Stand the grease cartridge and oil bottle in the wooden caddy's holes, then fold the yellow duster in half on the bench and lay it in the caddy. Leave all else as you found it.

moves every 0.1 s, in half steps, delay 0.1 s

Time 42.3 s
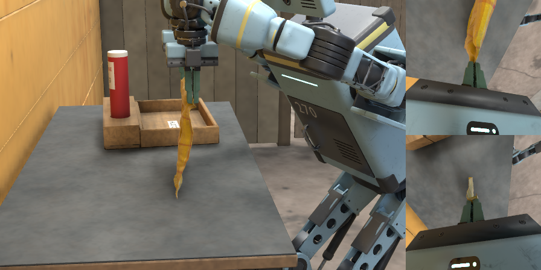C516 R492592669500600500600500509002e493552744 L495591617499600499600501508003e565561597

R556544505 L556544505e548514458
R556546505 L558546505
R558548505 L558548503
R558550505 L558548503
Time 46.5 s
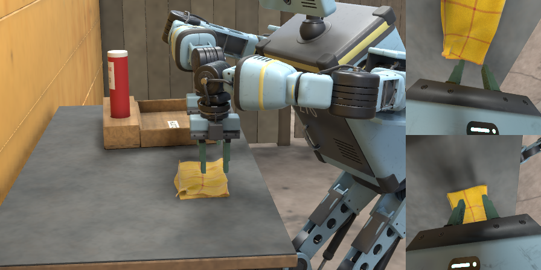C516 R504632670500600500600500504040e486566744 L505632616499600500600501503040e577580582

R514498501 L514498501
hold
hold
hold
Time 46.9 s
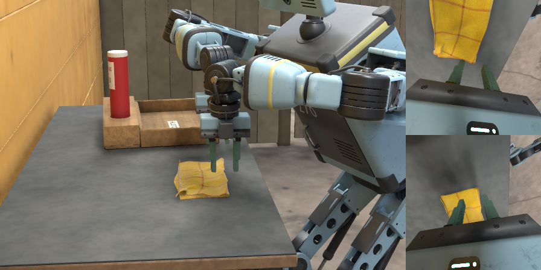C516 R510631671500600501600500504040e486566744 L511631617499600500600501503040e580580580

R502512496500502502500 L500514502500502502500
R504526490500504504500 L500528506500502504500
R507542482500504508500 L500542506498504508500
R507552478498504510500 L498552510498506510500
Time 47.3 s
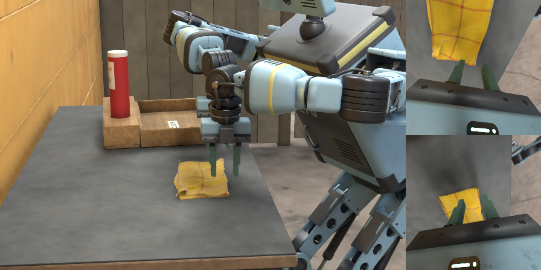C516 R510634670499600501600501502040e486567742 L511634618498600500600502502040e581581580

R505546482498504508500 L498546508500504508500
R502534490 L500534504
R500526496 L500524500e504502498
R500522500500500500487 L498520500500502500486e498504500
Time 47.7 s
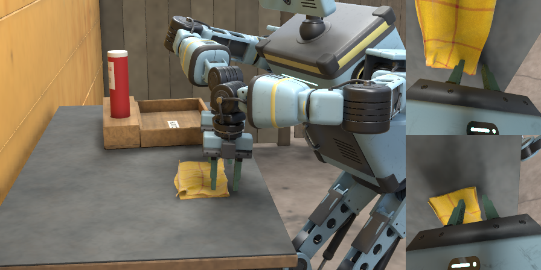C516 R511644666494600500600506500040e488570736 L511644619493600500600507500040e582586579

R496512500e500502498 L494510500500500500500e494504500
R486506501500500502480 L488506501500498500475e490504504
R478506499500498502500 L482506499e490502504
R484506501500498500492 L486506499500500500493e490504504
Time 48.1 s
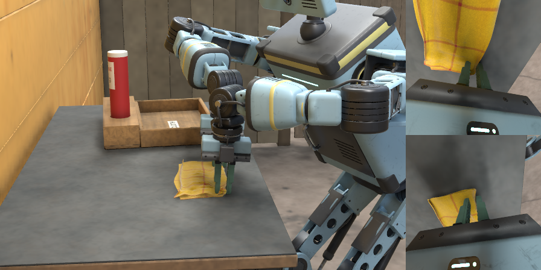C516 R511646666494600500600506500015e488571736 L510645619493600500600507500015e581586579

R484506501500498500493 L486506499500500500493e490502504
R482506501 L484506499500498500500e490502504
R484506501 L488506499e496498502
Le500502500
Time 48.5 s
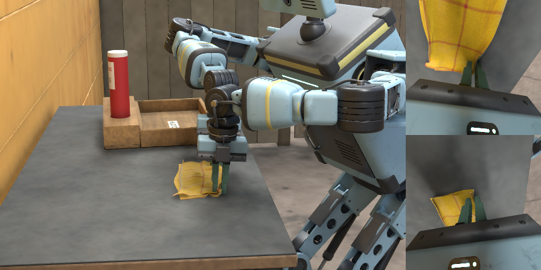C516 R509645666494600500600506501009e487572737 L508645619493600500600507501009e579586580

hold
hold
hold
R492494500 L494496500
R488478499502500498500 L488480501500500498500
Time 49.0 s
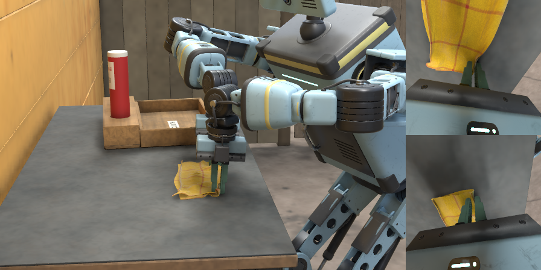C516 R508645666494600500600506501009e487571737 L507645619493600500600507501008e579586580

R482452497500500494495 L482452501500500494500
R478428497500500492500 L478426503502502492495
R478412499500502492500 L478410503502502492500e471454525
R478404497500502494500 L478406503500500494500e475448525
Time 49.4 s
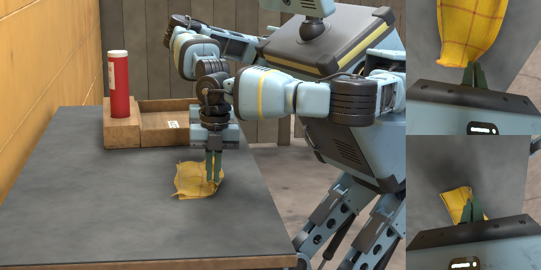C516 R504636666497600500600503501002e487569739 L504636619496600500600504500002e575583583

R484416499500500496500 L484416501500500496500
R494452500 L494454500
hold
L500502500
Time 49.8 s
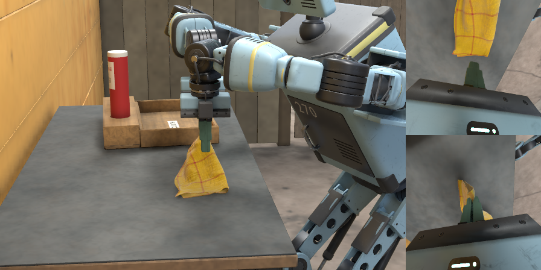C516 R501620666501600500600499501002e488562742 L501620620500600500600500500000e571574587

hold
R500500500
hold
hold
L502502500500500500540
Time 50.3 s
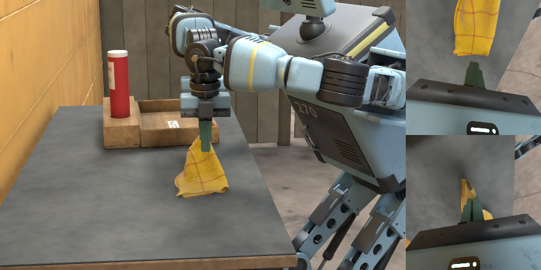C516 R501620665501600500600499501002e488562742 L501620620500600500600500500000e571574587

R502506502 L506508504
R504512506500498500500 L510518508500498502500
R506524510500496500500 L521536513500496504500
R509534514500496500500 L531550519500494506500
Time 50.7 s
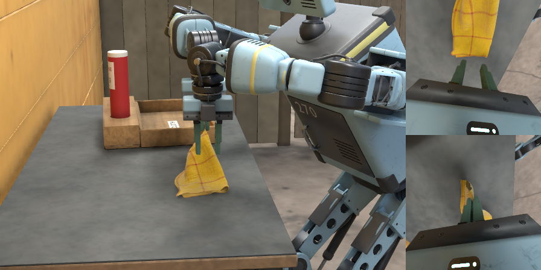C516 R502621666501600500600499502002e488563742 L502623621498600500600502501039e572575586

R511546518500494500500 L539562524498494508500
R513552521500492500500 L539564526498494508500
R515550521500492500500 L531562523500494504500e517520487
R511542518 L519552513500496502500
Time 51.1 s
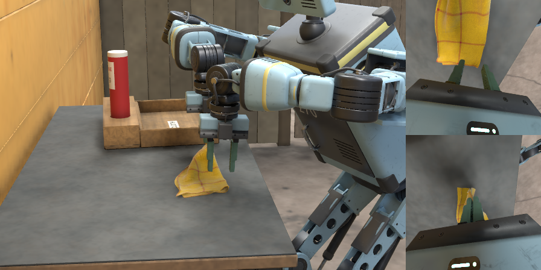C516 R504632670500600500600500507002e486567744 L510636626493600499600507506040e577581581

R506528510500498500500 L508540506500498502500
R504516506500498500500 L502532502
L500524500
R502502502 L500518500500500500489
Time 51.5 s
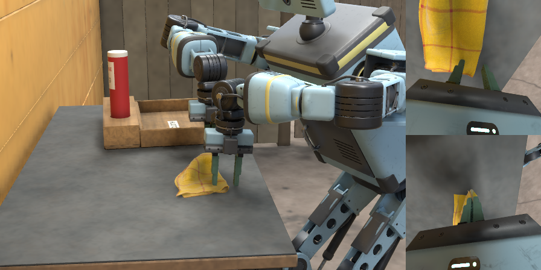C516 R506637672500600500600500508002e484570746 L512644627492600499599508507040e578585580

L496510498
L488506499500500500481
L484506497500498500500
L486504499500498500490
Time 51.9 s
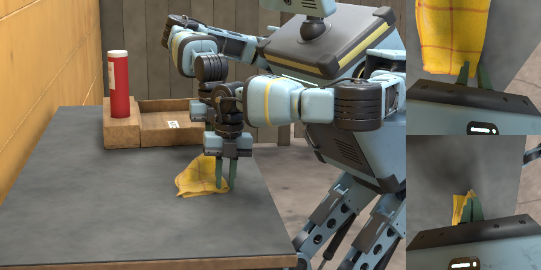C516 R506637673500600500600500508002e484570746 L511645627493600500600507507019e578586581

L486504499500498502500
L490506498500498500495
L490506498
L492506498500498500500
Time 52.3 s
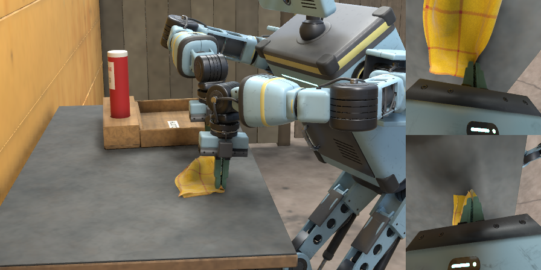C516 R506637673500600500600500508002e484570746 L509645627493600500599507509003e576586581

hold
R498502498
hold
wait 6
R494492498 L492490496500500498500
